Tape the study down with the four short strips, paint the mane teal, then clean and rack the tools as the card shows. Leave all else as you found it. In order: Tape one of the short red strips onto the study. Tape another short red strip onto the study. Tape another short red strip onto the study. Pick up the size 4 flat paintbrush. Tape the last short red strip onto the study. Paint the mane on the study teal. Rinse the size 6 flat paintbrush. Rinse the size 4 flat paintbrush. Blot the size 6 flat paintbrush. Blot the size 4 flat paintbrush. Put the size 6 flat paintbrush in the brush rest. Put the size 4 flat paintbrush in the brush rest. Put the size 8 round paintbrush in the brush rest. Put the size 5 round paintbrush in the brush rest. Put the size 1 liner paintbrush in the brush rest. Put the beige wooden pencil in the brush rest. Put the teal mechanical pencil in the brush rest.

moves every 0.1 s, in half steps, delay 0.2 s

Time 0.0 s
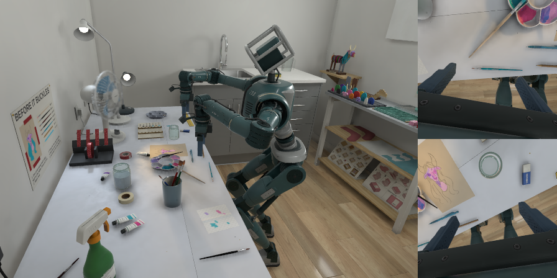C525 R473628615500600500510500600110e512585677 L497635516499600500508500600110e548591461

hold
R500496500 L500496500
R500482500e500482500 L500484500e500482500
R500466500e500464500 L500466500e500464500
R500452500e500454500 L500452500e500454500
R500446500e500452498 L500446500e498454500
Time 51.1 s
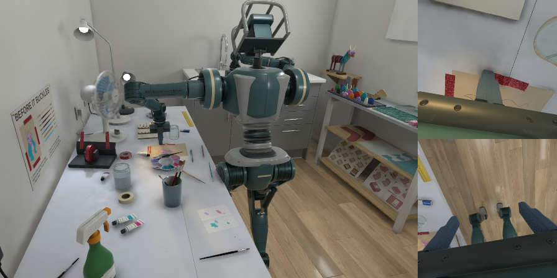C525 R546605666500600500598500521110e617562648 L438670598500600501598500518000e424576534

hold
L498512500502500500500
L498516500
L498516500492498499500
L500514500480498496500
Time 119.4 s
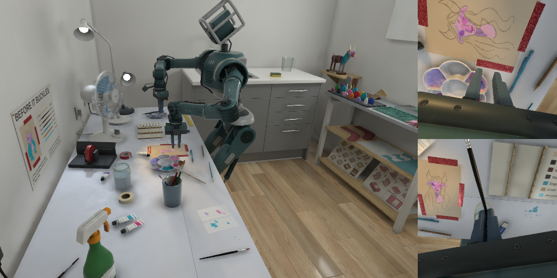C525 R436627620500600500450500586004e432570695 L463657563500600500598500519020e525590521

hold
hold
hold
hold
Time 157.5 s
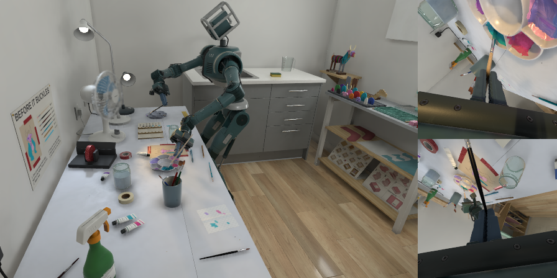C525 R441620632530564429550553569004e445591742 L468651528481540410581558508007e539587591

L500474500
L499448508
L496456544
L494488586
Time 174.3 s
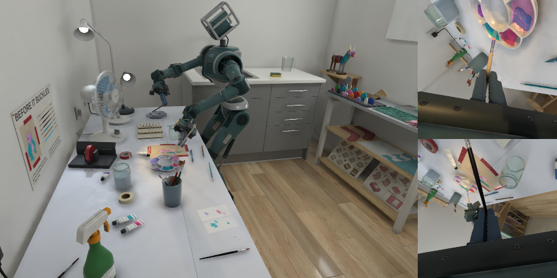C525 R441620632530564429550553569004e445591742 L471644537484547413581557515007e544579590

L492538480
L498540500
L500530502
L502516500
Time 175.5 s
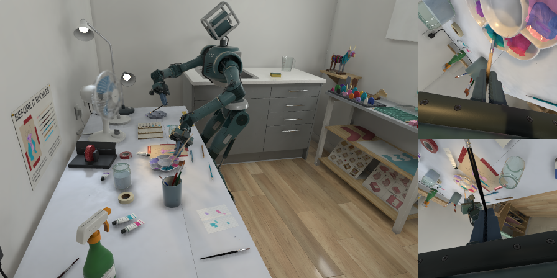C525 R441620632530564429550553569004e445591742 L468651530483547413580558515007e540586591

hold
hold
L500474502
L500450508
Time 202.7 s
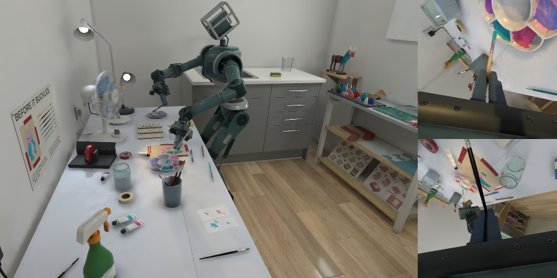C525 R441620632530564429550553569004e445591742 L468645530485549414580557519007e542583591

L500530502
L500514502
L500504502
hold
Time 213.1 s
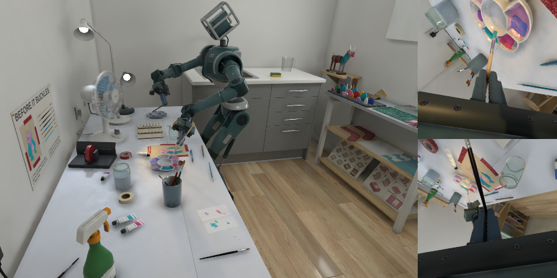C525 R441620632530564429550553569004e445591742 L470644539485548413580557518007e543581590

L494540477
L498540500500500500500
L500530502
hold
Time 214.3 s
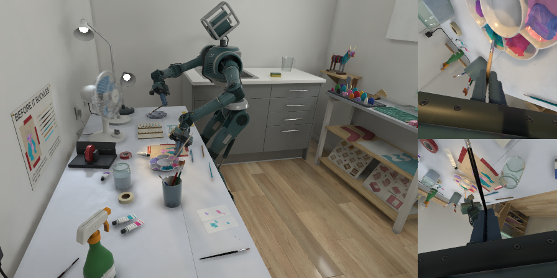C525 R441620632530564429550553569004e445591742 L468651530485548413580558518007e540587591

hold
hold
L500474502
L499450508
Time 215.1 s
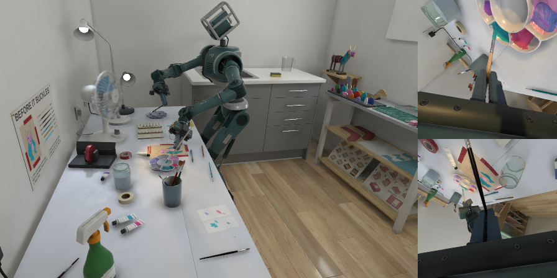C525 R441620632530564429550553569004e445591742 L466644539485548414580557518007e542583591

L479504600
L479506602
L479506602
L477506601
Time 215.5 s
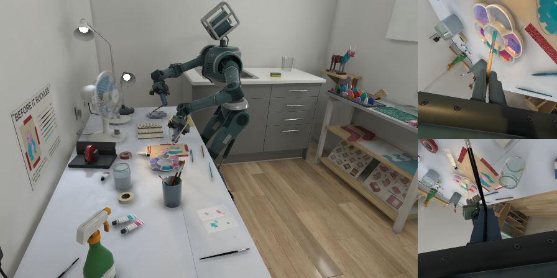C525 R441620632530564429550553569004e445591742 L462645560485548414580557518007e537589592

L479506602
L482508594
L495518560
L510530522
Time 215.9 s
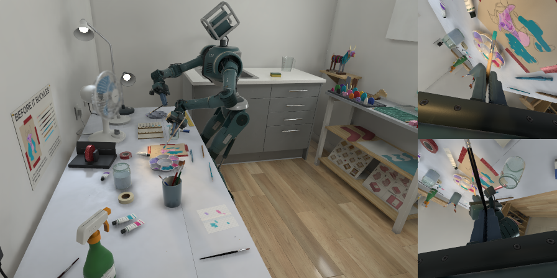C525 R441620632530564429550553569004e445591742 L458646582485548414580558518007e530599595

L518532503
L520524502
L529512506
L541508510
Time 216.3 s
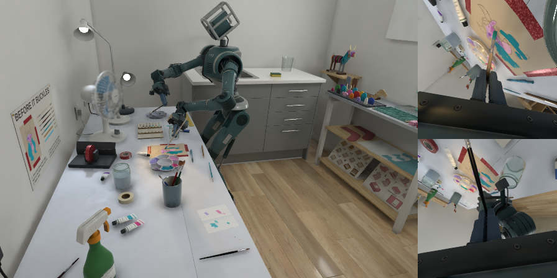C525 R441620632530564429550553569004e445591742 L460652585485548413579558518007e530601597

L548506515501500496500
L548502517
L534492513
L516480499
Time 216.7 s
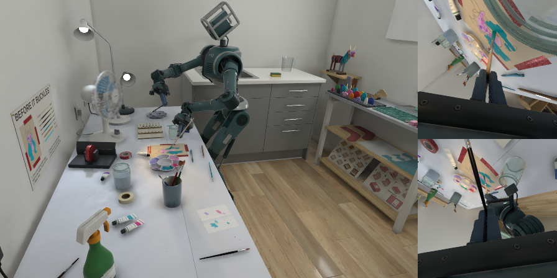C525 R441620632530564429550553569004e445591742 L469652588484547413579559517007e535599595

L500466467
L492460433
L491470405
L494486391
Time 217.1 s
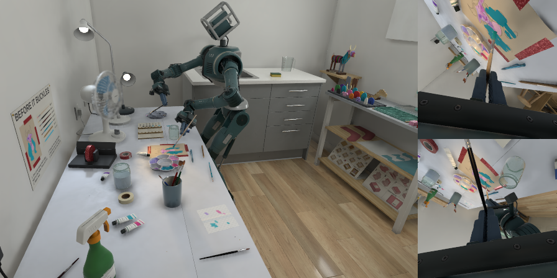C525 R441620632530564429550553569004e445591742 L470646582485548413580557518007e538592593

L495496385
L495498385
L495498385
L495498385
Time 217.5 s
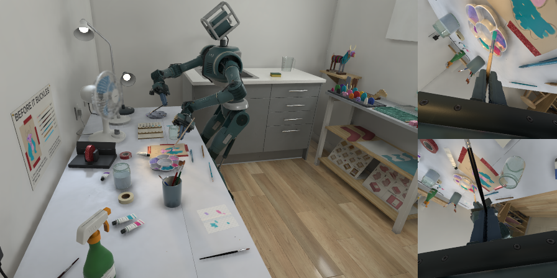C525 R441620632530564429550553569004e445591742 L469644558486548413580557518007e542584591

L496498383
L496498391
L496498432
L498500477
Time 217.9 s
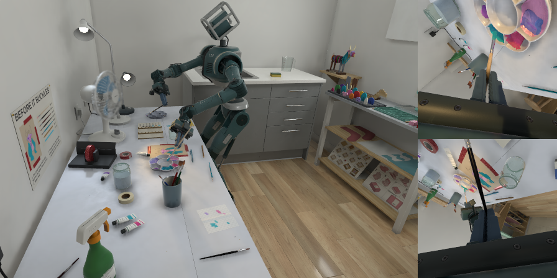C525 R441620632530564429550553569004e445591742 L468644533486548413580557518007e542582591

L498500500500500500500
L500502502
L500506500
L500522500502502500500
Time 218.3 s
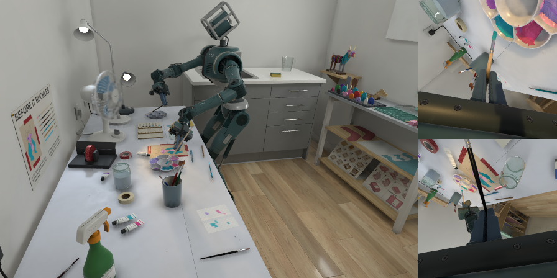C525 R441620632530564429550553569004e445591742 L468643530486548413580557518007e542583591

L500540502e489510502
L500540500
L498526500502500502500
L500516500
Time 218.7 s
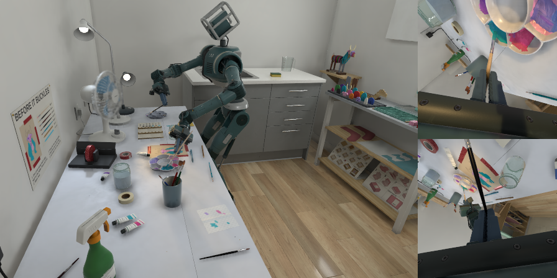C525 R441620632530564429550553569004e445591742 L468650530485548414580557518007e540585591

L500504500500500500500
hold
hold
L502504500
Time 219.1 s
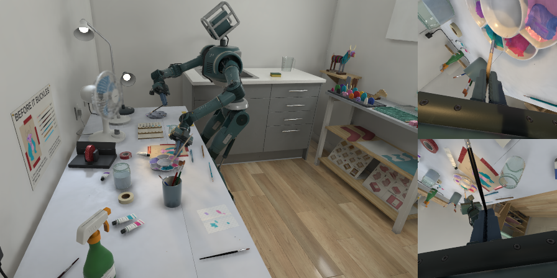C525 R441620632530564429550553569004e445591742 L468651530484548414580558518007e540586591

hold
hold
hold
hold
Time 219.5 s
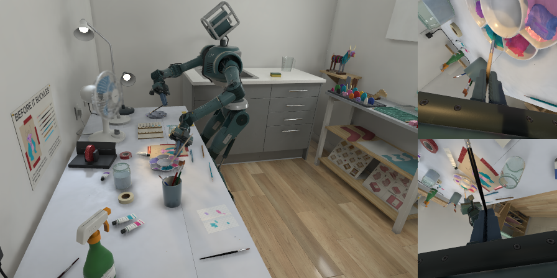C525 R441620632530564429550553569004e445591742 L468651530484548414579558518007e540586591

hold
hold
L500474500
L500448508
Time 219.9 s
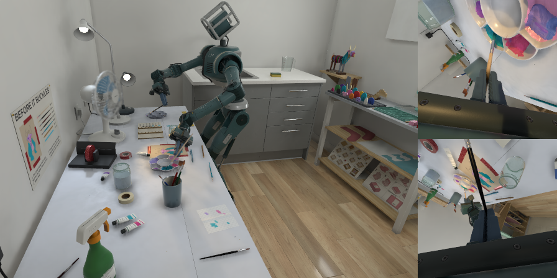C525 R441620632530564429550553569004e445591742 L468651530484548414579558518007e540586591

L502456543
L503486584
L503504604
L502506606
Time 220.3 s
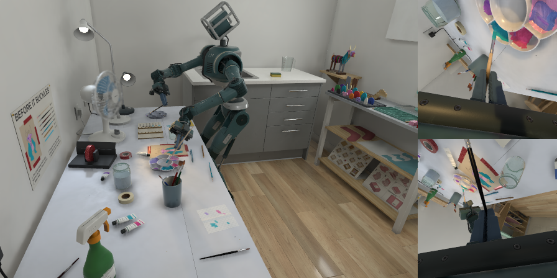C525 R441620632530564429550553569004e445591742 L468644539484549414580558518007e543581590

L502506608
L502506608500500498500
L502506608
L502508608
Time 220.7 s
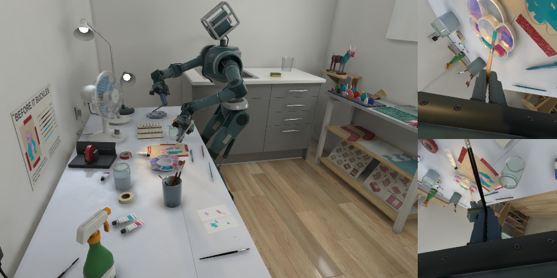C525 R441620632530564429550553569004e445591742 L469645562484549414580557518007e542584591

L502506606
L503508600
L510520565
L518532526
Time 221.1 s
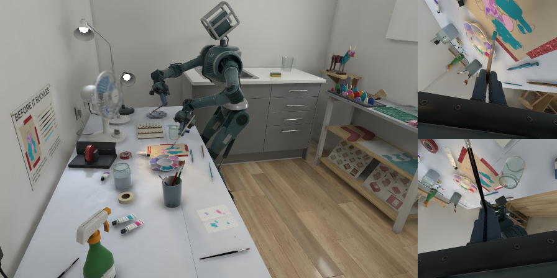C525 R441620632530564429550553569004e445591742 L469646584484549414580557518007e537593593

L520532504
L516524501
L518512501
L524508502500500498500
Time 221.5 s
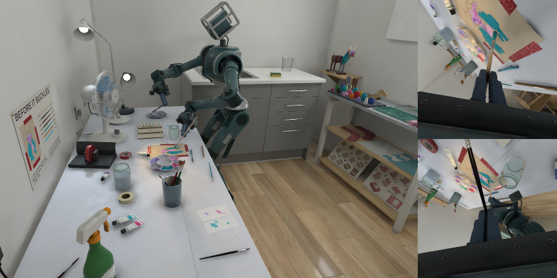C525 R441620632530564429550553569004e445591742 L472652588484549414579558518007e538596594

L526506503
L524502504
L518492503
L509484496
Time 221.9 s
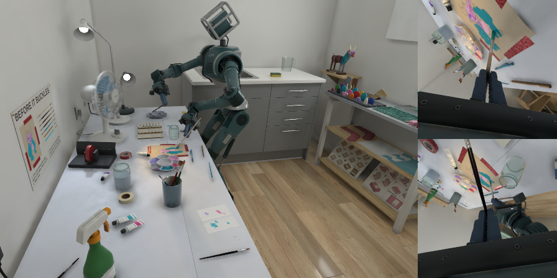C525 R441620632530564429550553569004e445591742 L477652589483548414579559518007e540594594

L486484467
L463490438
L454494422
L457496427
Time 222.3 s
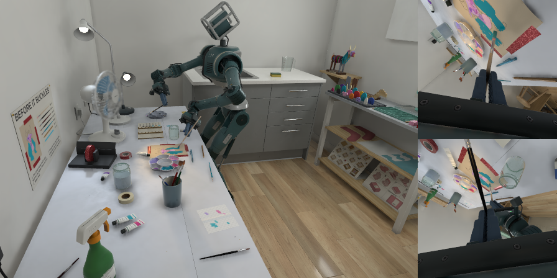C525 R441620632530564429550553569004e445591742 L475649582485549414580557518007e541591593

L480502456
L505512487
L518518501
L520518504
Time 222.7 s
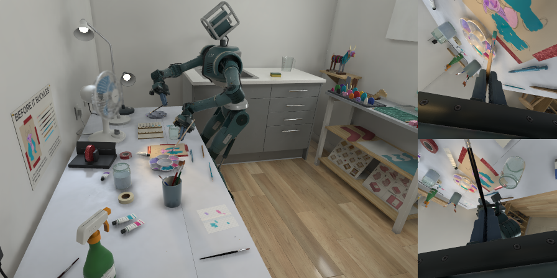C525 R441620632530564429550553569004e445591742 L470650572485549414580557518007e540589592

L520512504
L520506504
L518494503
L511482498
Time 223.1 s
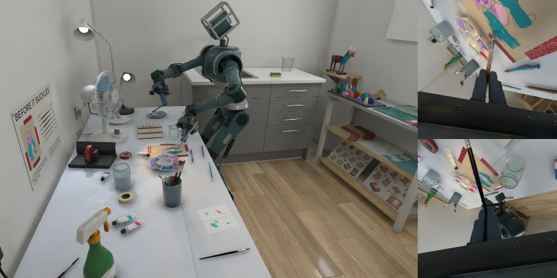C525 R441620632530564429550553569004e445591742 L474652573483548414579558518007e542588592

L498466469
L489460437
L486472412
L482486401
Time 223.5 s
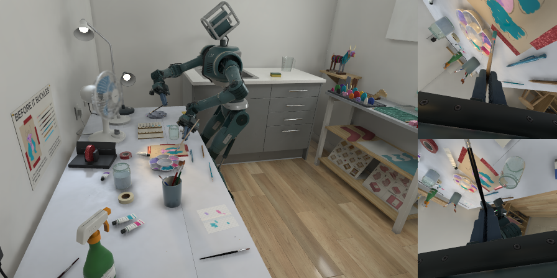C525 R441620632530564429550553569004e445591742 L474646566485549414580557518007e544582591

L481494395
L482494391500500502500
L482496391
L482498399
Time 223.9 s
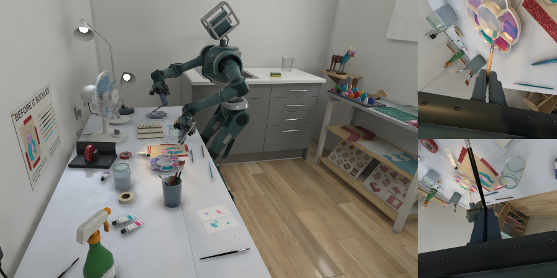C525 R441620632530564429550553569004e445591742 L470644544485549414580557518007e544580590

L489498437
L496500479
hold
hold
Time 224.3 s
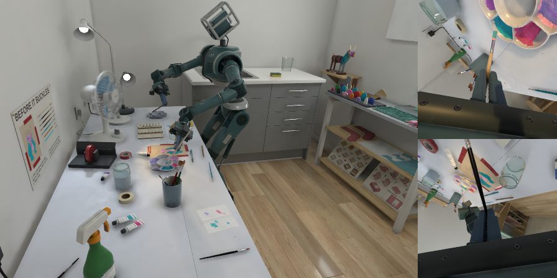C525 R441620632530564429550553569004e445591742 L468643530485549414580557518007e542582591

hold
L500500500
hold
L498500500
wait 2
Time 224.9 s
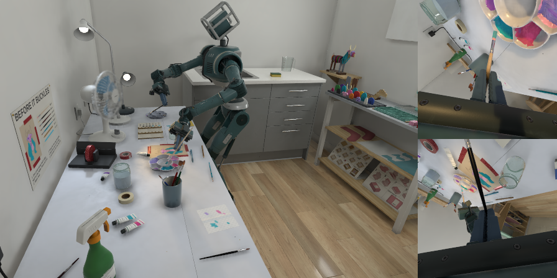C525 R441620632530564429550553569004e445591742 L468644530484549414580557518007e542582591

hold
R494494544 L502484543513502494500
R485488589 L502470588527506489500
R481484612 L504458611529508487500
R483484611 L506462611531506486500
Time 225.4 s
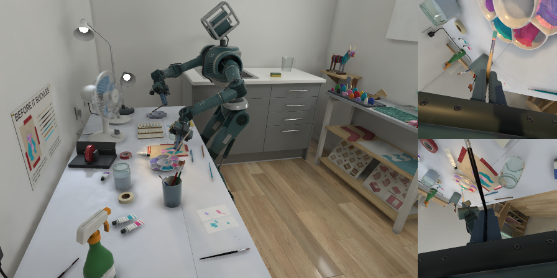C525 R440619637530564429550553569004e441592751 L468642536485554417581554521007e545578590

R486486607 L504464607531506486500
R484486609 L504462609531508486500
R483486611 L506460609531508487500
R483486611 L506462609533508488500
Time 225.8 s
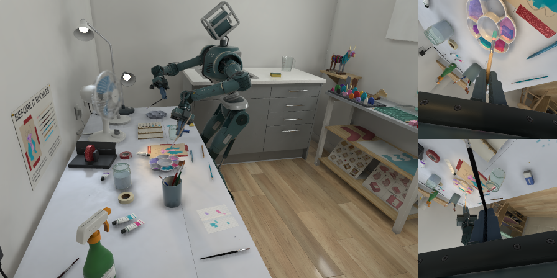C525 R436616660529564429550554568004e437593774 L469634559487572432587541527007e548571590

R484486609 L506462609533508488500
R484486609 L506460611531508487500
R484486609500498498500 L506460611530508489500
R484484609 L504460611532510490500
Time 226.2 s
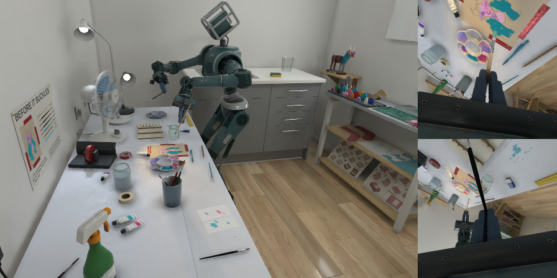C525 R432613683530564429550554568004e438593794 L470625582490586450591527530007e547570590

R484486609 L504458609532510490500e464522497
R483486611 L506458611530510489500e456524498
R483486611 L506458611530510489500
R484484609 L506458611532510490500
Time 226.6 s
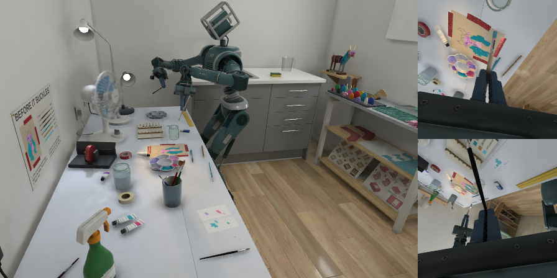C525 R429610706530564429549553569004e445592813 L470616605494596471595515528007e540574589

R482484608 L506458609532510492500e442508503
R482486608 L505460603530508493500e449488503
R484486609 L504474566519504495500
R484486609 L501490527509502498500
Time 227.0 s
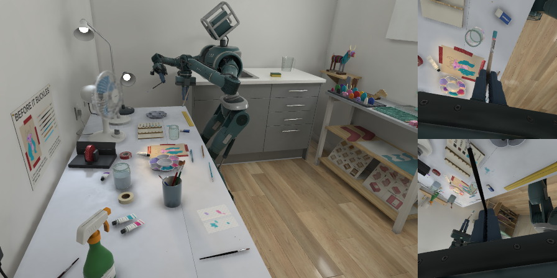C525 R425606729530564429549553569004e453588827 L471608628498600493597503523007e529576590

R484486609
R483486601500500500500
R490492563
R496498522
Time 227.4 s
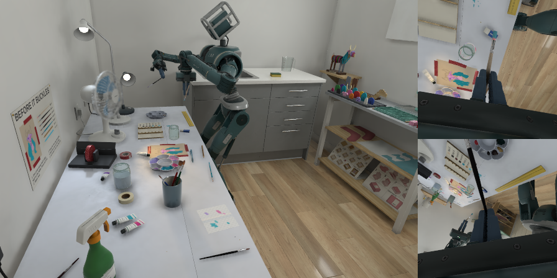C525 R422603752530564429549553569004e463584838 L472605634500600500598500522007e527576590

hold
hold
R500500500
hold
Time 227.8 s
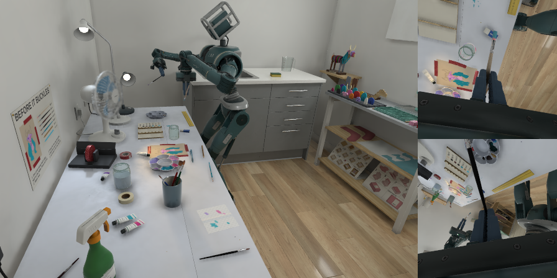C525 R421602757531564429549553569004e463583838 L472605634500600500597500522007e527576590

hold
B500502500
B500503500
B500505500
B500506500
B500508500
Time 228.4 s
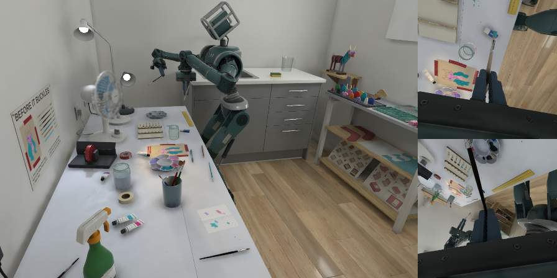C525 R421602756530564429549553569004e464583837 L472605633500600500598500522007e527576589

B500510500
B500512500
B500513500
B500514500
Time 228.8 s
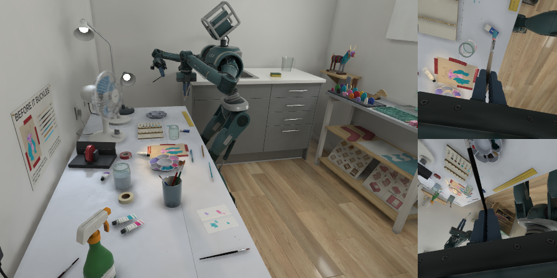C525 R422602753530564429549553569004e465583833 L473605629500600500598500522007e528576585

B500516500
B500517500
B500519500
B500520500
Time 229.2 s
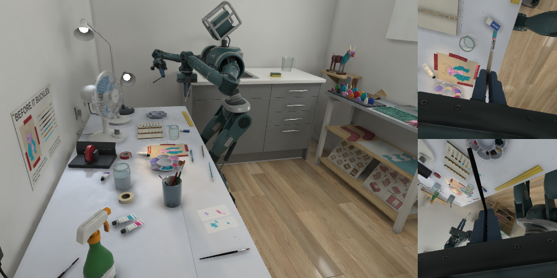C525 R423602747530564429549553569004e466583827 L474605623500600499598500522007e530576579

B500522500
B500523500
B500525500
B500526500
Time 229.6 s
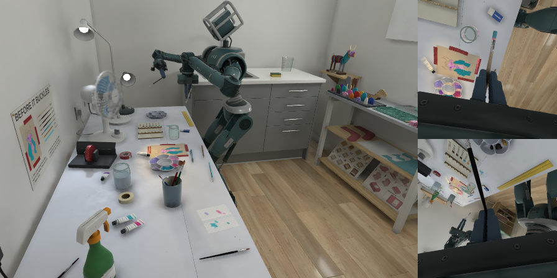C525 R425602738530564429549553569004e468583818 L476605615500600500597500522007e532576570

B500527500
B500528500
B500530500
B500531500
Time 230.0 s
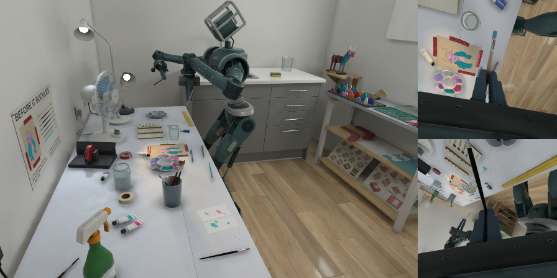C525 R428602727530564429549553569004e471583807 L478605604500600500597500522007e534576559

B500532500
B500533500
B500534500
B500535500
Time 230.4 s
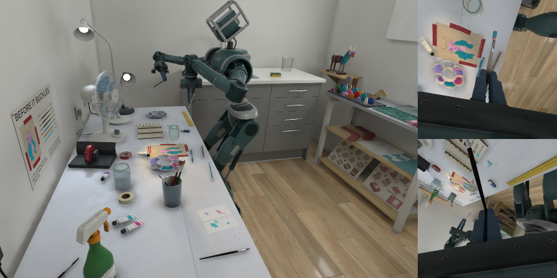C525 R431602714530564429549553569004e474583794 L481605591500600500598500522007e537576545

B500536500
B500537500
B500537500
B500538500
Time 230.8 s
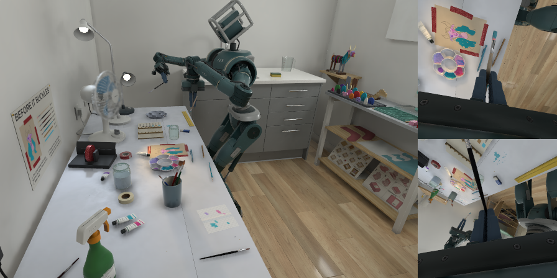C525 R434602700530564429549553569004e477583779 L485605576500600500597500522007e541576531

B500539500
B500540500
B500540500
B500540500
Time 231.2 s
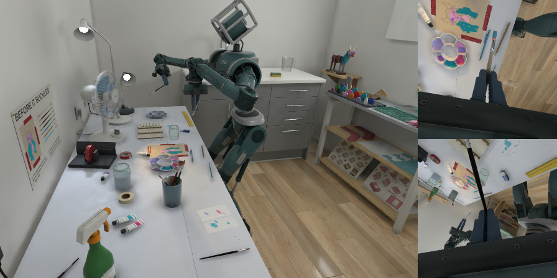C525 R438602684530564429549553569004e481583763 L488605560500600500597500522007e544576514

B500541500
B500542500
B500542500
B500542500
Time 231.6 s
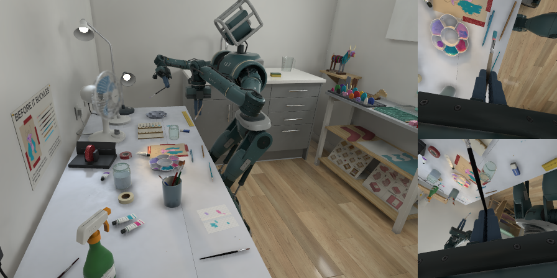C525 R442602667530564429549553569004e485583746 L492605544500600500597500522007e548576498

B500542500
B500542500
B500542500
B500542500
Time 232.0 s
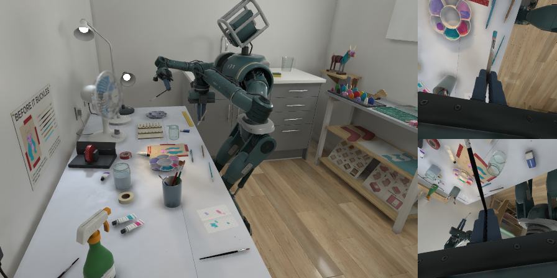C525 R446602650530564429549553569004e489583729 L496605526500600500597500522007e552576480

B500542500
B500542500
B500542500
B500542500
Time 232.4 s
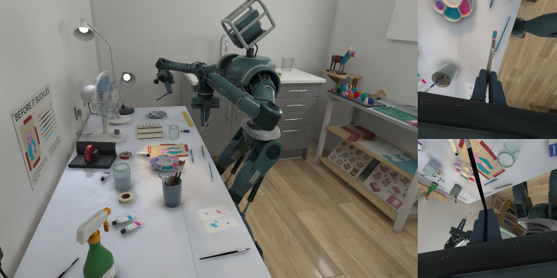C525 R450602632530564429549553569004e493583711 L500605509500600500597500522007e556576463

B500542500
B500541500
B500540500
B500540500
